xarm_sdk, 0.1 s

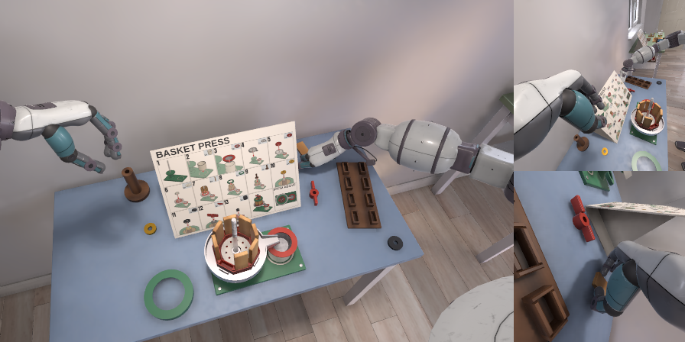R 789 -311 4, 50 -2 -86, 5 100 0, 14, tips 24 33 133, 26 82 135, 9 54 85. L 737 294 463, -26 -24 -94, -50 86 -8, 16, tips 22 -40 153, 30 -76 155, 6 -76 154. Base. Camera 248 231 1018, 48 -28 -83, -48 -88 3
right.set_servo_cartesian([788.8, -310.8, 4.3, 179.9, 30.3, 177.1])
right.set_gripper_position(103)
right.move_thumb(24.2, 33.1, 133.1)
right.move_index(26.2, 81.8, 134.9)
right.move_middle(9.1, 53.9, 84.5)
left.set_servo_cartesian([736.7, 293.7, 463.2, -175.0, -20.0, -151.4])
left.set_gripper_position(115)
left.move_thumb(21.7, -39.8, 153.3)
left.move_index(30.2, -76.4, 154.5)
left.move_middle(6.2, -76.4, 154.3)
base.move(0.0, 0.0, 0.0)

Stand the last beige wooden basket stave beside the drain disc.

right.set_servo_cartesian([788.7, -310.9, 9.3, 179.9, 30.3, 177.1])
right.set_gripper_position(1)
right.move_thumb(25.1, 40.9, 130.6)
right.move_index(27.8, 73.0, 132.4)
right.move_middle(8.8, 53.9, 81.1)
left.set_servo_cartesian([737.0, 293.6, 463.0, -175.1, -20.0, -151.4])
left.set_gripper_position(119)
left.move_thumb(21.8, -39.6, 153.4)
left.move_index(30.2, -77.2, 154.6)
left.move_middle(6.3, -76.8, 154.3)
base.move(-0.1, 0.0, 0.0)
